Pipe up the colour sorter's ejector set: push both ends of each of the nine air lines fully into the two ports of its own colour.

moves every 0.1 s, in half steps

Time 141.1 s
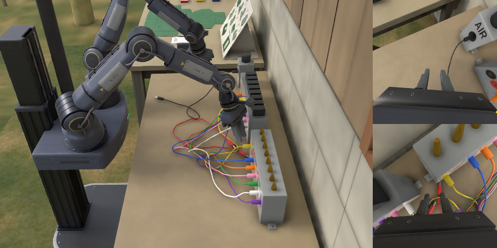C536 R542720527529594482447500415027e459623530 L512709643519593531586500448027e440605633

R497516480 L435506480499434502500
L436506479500434500500
L437506477500436500500
L436504476498436499500
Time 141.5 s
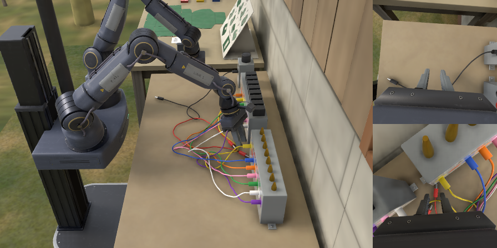C536 R541723524528594481446500416027e460624530 L499711639502593536600500494027e439604628

L435504478498436499500
L435506478500436500500
L433506477500438500500
L431506476500436500495
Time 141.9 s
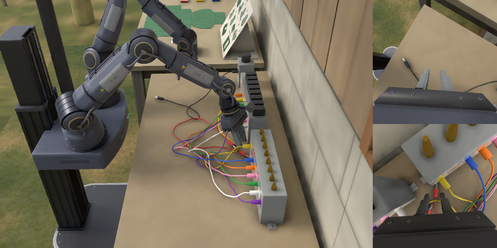C536 R542723524528594481446500416027e460624530 L483712633485594531589500545027e437603625

L428508477500438500500
L427514476500436500500
L427528476498438499500
L429542475498442499500e504502480
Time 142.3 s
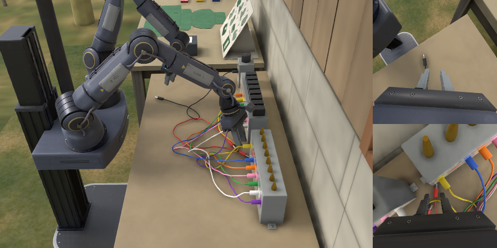C536 R541723524528594481446500416027e460624530 L471715629474594523565499576027e434601624

L443542480500464500500e509506464
L464532487500488500500e509506464
L481516494e505504478
L492504498
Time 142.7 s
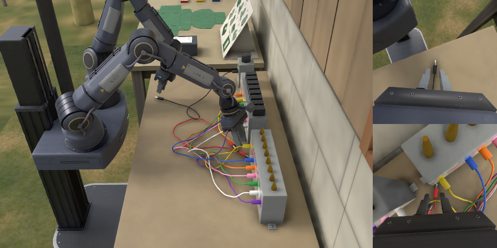C536 R541723524528594481446500416027e460624530 L460723625469594516546500589022e435602618

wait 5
L497500501
R497498501
hold
L500500500
hold
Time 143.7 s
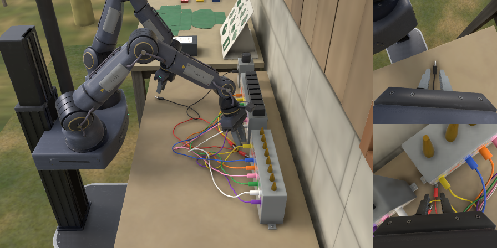C536 R541723524528594481446500416027e460624530 L460723625469594516546500589022e435602617

hold
R500504500502510501500 L497518501500498500500e519510483
R500510500504520502500 L499538502e534522466
R501514498504530505500 L500546500500498500500e541528459
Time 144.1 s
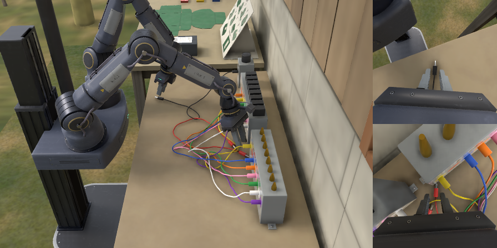C536 R542724524526594480440500420027e461625531 L460727625469594516546500589022e439604614

R499514497506534506500 L500538500e535526465
R497516496506538506500 L499528502e527520476
R497518496506536506500 L497520501500500500478
R499526497504526505500 L498510499
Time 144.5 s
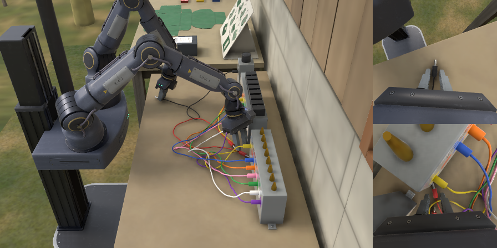C536 R542728523517596479421500438027e464631533 L460734625469594516545500589022e445609609

R500532500502512501500
R500530500500504500500
R499522502
R500510500
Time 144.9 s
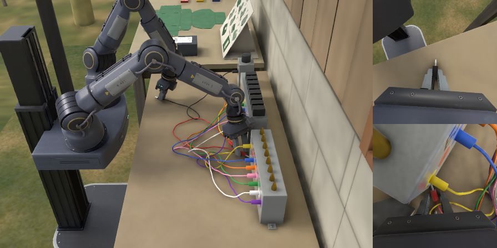C536 R542733523515597479418500443027e467635533 L460734625469594516545500589012e445609608

R499504502500500500473
hold
hold
hold
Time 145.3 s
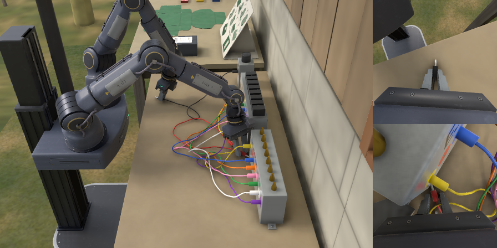C536 R542734523515597479418501443017e467635533 L460734625469594516545500589012e445609608

hold
hold
hold
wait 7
L500478500
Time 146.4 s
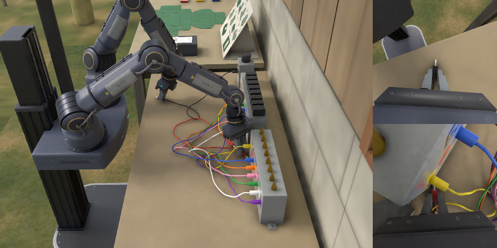C536 R542734523515597479418501443012e467635533 L460734625469594516545500589012e445609608

L502456501500504500500
L514438499500526500500
L529436498500550500500
L545440497500562500500
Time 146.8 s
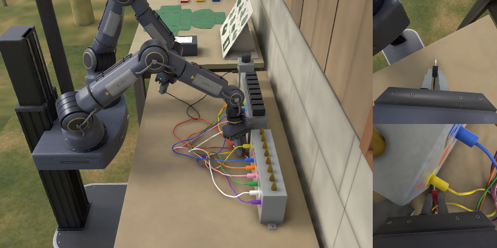C536 R542734523515597479418501443012e467635533 L462725625471594519556500583012e436603611

L554452498502564501500
L557458497502564501500
L555460496500564500500
L550464496500562500500
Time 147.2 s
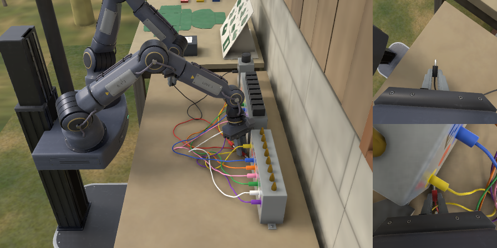C536 R542734523515597479418501443012e467635533 L475714624485594531590500543012e432601612

L549468497500562500500
L554474498500564500500
L554484498500564500500
L557492495501564498500
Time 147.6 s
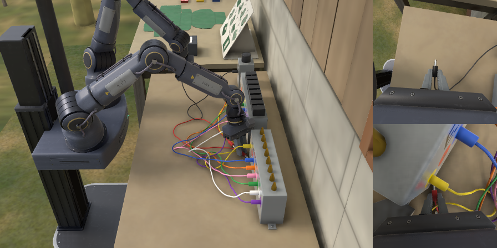C536 R542734523515597479418501443012e467635533 L485709624498594535600501504012e430600615

L557496497501562498500
L557498495500564500500
L557498495500564500500
L559498496498564499500
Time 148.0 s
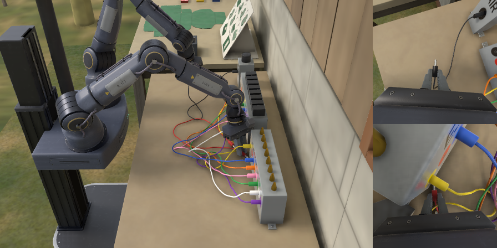C536 R542734523515597479418501443012e467635533 L499708623516593532588501453012e433601619

L559498496498564499500
L559500496500564500500
L564500496501564498500
L566498495501564498500
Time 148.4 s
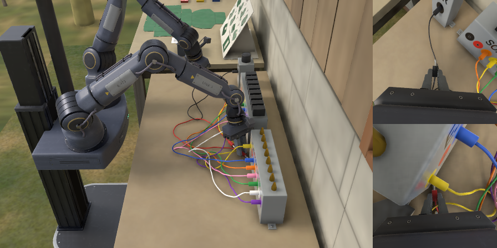C536 R542734523515597479418501443012e467635533 L513708622529593521558501418012e437603625

L567498494498564499500
L570500493498566499500
L569506495501562498500
L569528495501552498500
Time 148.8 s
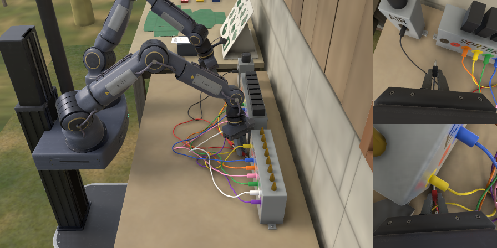C536 R542734523515597479418501443012e467635533 L528709621535593506515500401012e445609634

L564550496500538500500
L542548498500520500500
L523534499
L508516498
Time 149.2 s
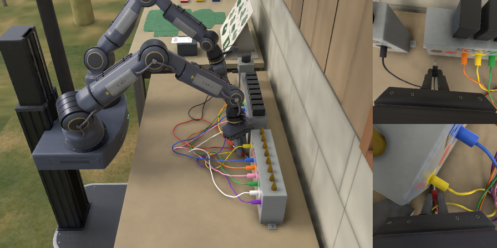C536 R542734523515597479418501443012e467635533 L537717621536593499497500400012e455617637

hold
hold
hold
R491482500 L512498500
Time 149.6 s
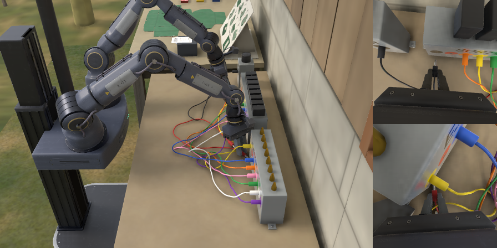C536 R542734523515597479418501443012e467635533 L538719621536593500497501400012e455618637

R480464498499496502500 L523498499498500499500
R469440490498480499500 L522498498
R459426480496462498500 L517496498
R458426468497450496500 L515496497501500498500
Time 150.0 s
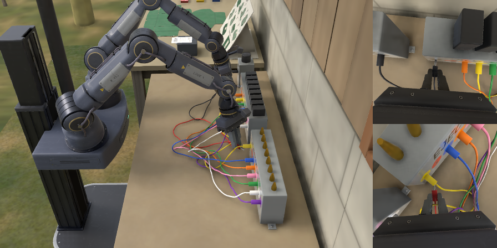C536 R535722520520596481430500429012e459624530 L543719621536593499497500400012e458620637

R461436458497446496500 L519498499
R464446453496446495500 L523498499500500496500
R465446451496444495500 L530496499499500493500
R457460449497444496500 L538494498500500488500
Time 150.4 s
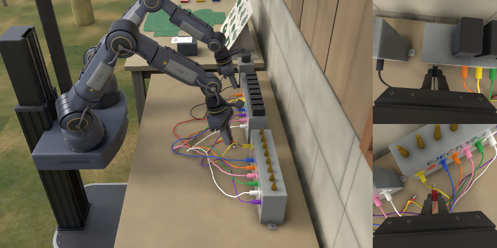C536 R528711511529595489463500407012e447612516 L546719620536593499497500400012e460622636

R451472443498444495500 L544492499499500486500
R441486438498450495500 L542492498
R438494438499460497500 L535490499501500487500
R451500452498476499500
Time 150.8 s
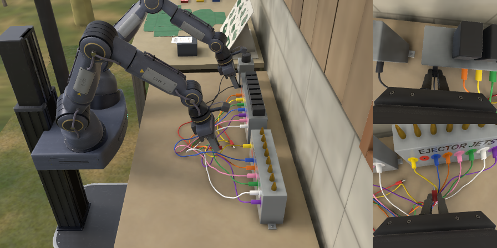C536 R515708499534594499496500400012e434606499 L547719620537593500498500400012e461624636

R469500469 L532492499
R487500486 L514494499499500493500
L497496501498500499500
L494498499
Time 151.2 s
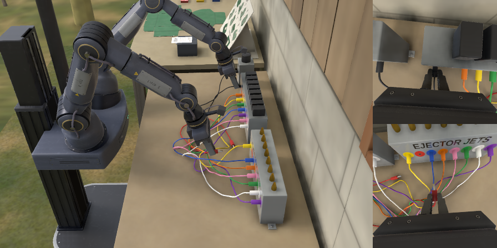C536 R513708496534594499497500400012e431605496 L547719620536593499498500400012e461623636

hold
L495498497500502500500
hold
hold
hold
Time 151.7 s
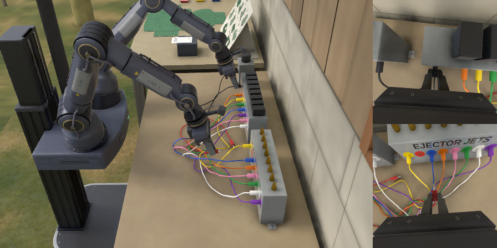C536 R513708496534594499497500400012e431605496 L547719620537593499498500400012e460623636

hold
L498498499500500500515
L501496498
L496480498
L491462495500502500500
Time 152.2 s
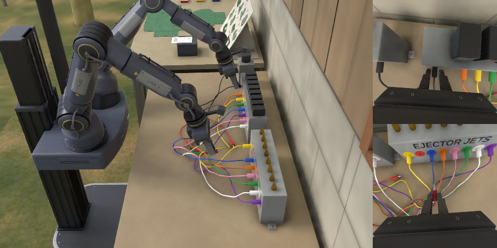C536 R513708496534594499497500400012e430605496 L547717620537593499498500400027e460622636

L480446473500506500500
L475444445500510500500
L477462417499516497500e487482482
L482490396499520497500e502496471
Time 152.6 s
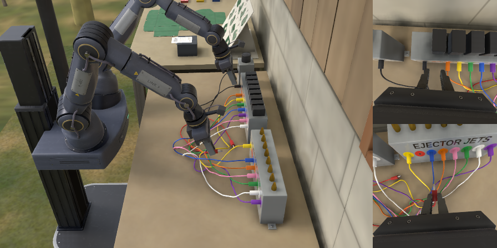C536 R513708496534594499497500400012e431605496 L543707610537593496490500400027e455617634

L484508388499522497500e511504463
L481510385499524497500
R497498501 L481510385498526495500
L483512386498528495500
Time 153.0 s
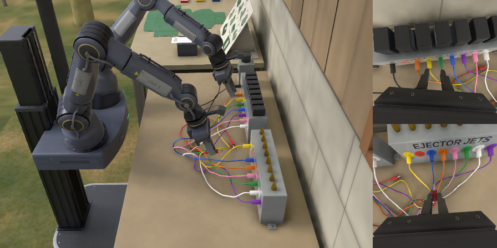C536 R513708496534594499497500400012e431605496 L540709586538592490473500404027e457617625

L485512387499526497500
L483512386499526497519
L482512387497524496500
L483516390497524496500
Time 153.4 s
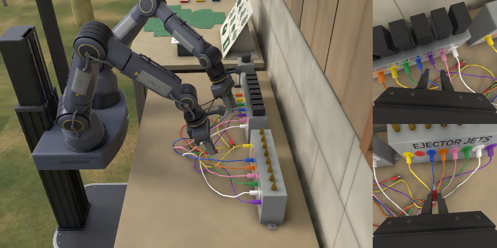C536 R513708496534594499497500400012e431605496 L537712564538591483457500409027e461621615

L484532396497522496500
L485546407497518496500
L489544432498512499500
L491534458
